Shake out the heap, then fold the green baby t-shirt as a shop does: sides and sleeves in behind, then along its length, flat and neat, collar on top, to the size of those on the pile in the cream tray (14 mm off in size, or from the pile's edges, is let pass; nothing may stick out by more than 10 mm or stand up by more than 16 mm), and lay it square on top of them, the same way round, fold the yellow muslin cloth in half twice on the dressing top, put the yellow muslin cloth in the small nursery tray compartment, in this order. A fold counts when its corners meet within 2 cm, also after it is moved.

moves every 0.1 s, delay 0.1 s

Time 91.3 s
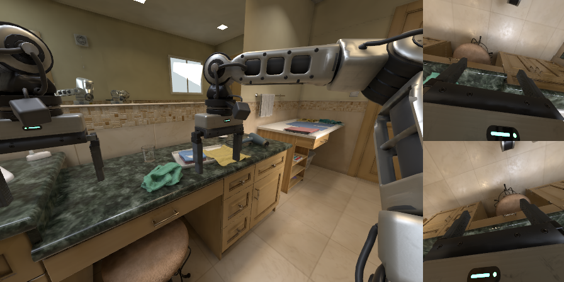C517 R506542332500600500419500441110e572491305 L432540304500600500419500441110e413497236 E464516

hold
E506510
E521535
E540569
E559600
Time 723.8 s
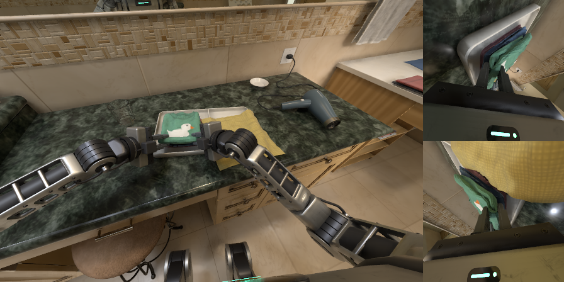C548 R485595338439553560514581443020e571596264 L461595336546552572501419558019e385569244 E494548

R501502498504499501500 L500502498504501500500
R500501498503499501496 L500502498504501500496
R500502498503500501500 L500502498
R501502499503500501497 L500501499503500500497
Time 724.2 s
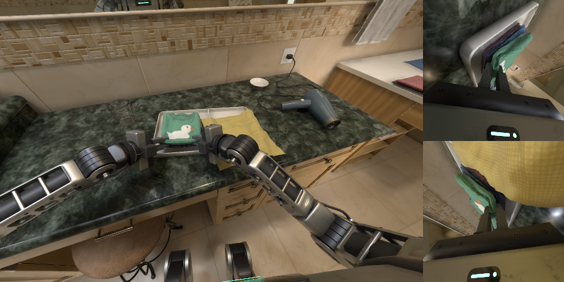C548 R485596337438548562514584448012e572597261 L461596335547548574502416554011e385570242 E494548

R501502499 L500501499
R500501500501499500500e505498501 L500501499501501500500
Re504498502
R500500500
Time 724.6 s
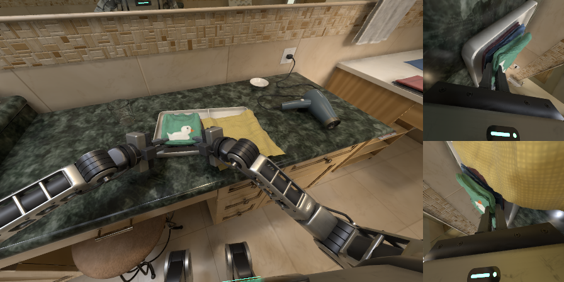C548 R486597336437546562514586450009e574596261 L461596334547546575502414552009e385570241 E494548

L500501500500500500496
R500500500500500500497 L500500500500500500497
R500500500500500500497
hold
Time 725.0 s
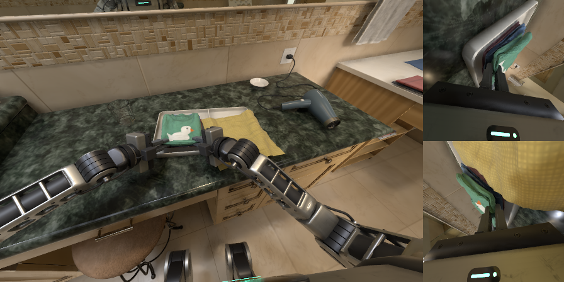C548 R485597336437546562514586450007e574596261 L461596334548546575502414552007e385570241 E494548

hold
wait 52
R500498500501500500500e496503496 L500498500501500500500
R500496501502500500500e491506491 L500496501502500500500
R500495501502500500500e487507489 L499496501503500500500
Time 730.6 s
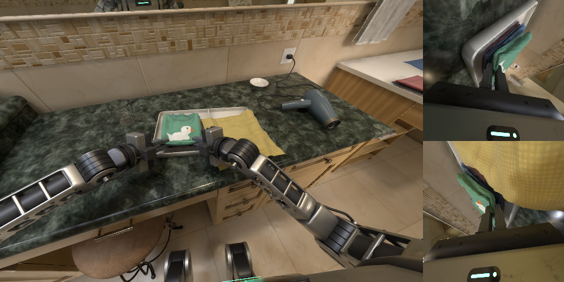C548 R485596336437545563514586451007e572598259 L461596334548546575502414551007e385570241 E494548

R500496502502500500500e486506488 L500496502503500500500
R500496503503500501500e488505490 L500496503503500501500e504506498
R500497504e491503494 L499496504e505508498
R500497505502500500500 L499497505502500500500e504505499
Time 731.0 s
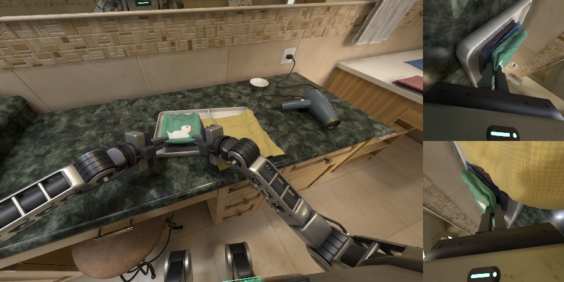C548 R485594337436543564513588454007e567600255 L461594335547543577503412547007e386572240 E494548

R499497506503500500500 L499497506503499500500e502502501
R499498506 L499499505e501501502
R500500505 L499499505501500500500e501501503
R500499505501500500500 L500499505
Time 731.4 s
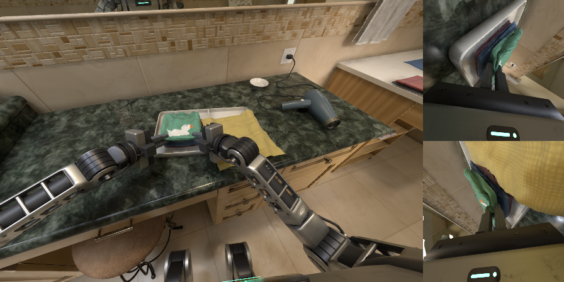C548 R485593340436541565513589457007e566599256 L461593338547541578502411545007e387572241 E494548

R500500505 L500499505501500500500
R499500504 L499500505
R499500504 L499500504501500500500
R500499503501500500500 L499500503
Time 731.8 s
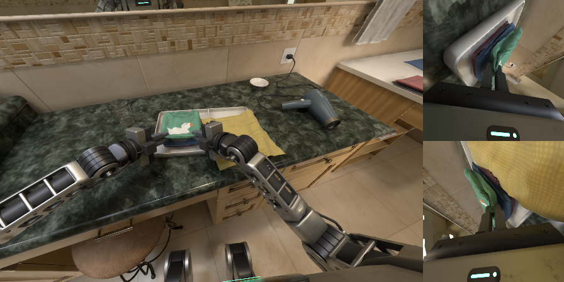C548 R485593342436540566513590457007e566599258 L461593340547540579502410544007e388573242 E494548

R500500503 L500500503
hold
hold
hold
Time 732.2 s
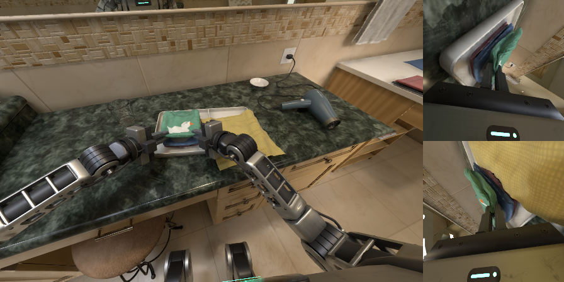C548 R485593343436540566513590458007e566599258 L461593341547540579502410544007e388573243 E494548

R500501499 L500501499
R500503499 L500502499
R500503499 L500503499e504506496
R500503499 L500503500e505508495
hold
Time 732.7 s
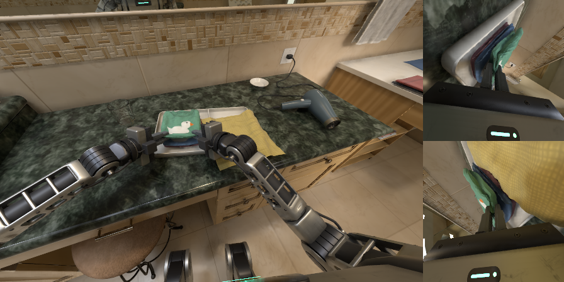C548 R485594342436540566513590458007e566599257 L461594340547540579502410544007e389575241 E494548

R500500501499500500507 L500500500500500500507
L500499501499500500500
R500498501499500500514 L500498501499500500514
R500497501498500500500 L500497502499500500500
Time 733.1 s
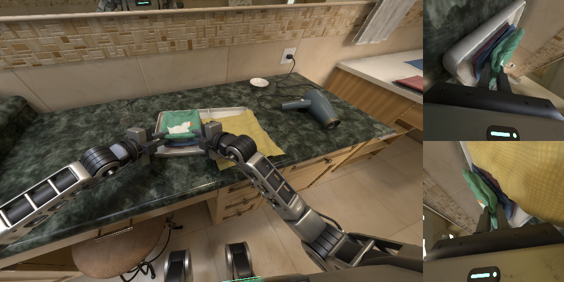C548 R485594342436541566513589457024e566599258 L461594341547541578502411545024e389575242 E494548

R499495502498500500512 L500496502498500500512
R499494504 L500495503
R499494504499500500508 L500494503499500500507
R499495503498500500500 L500494503499500500500
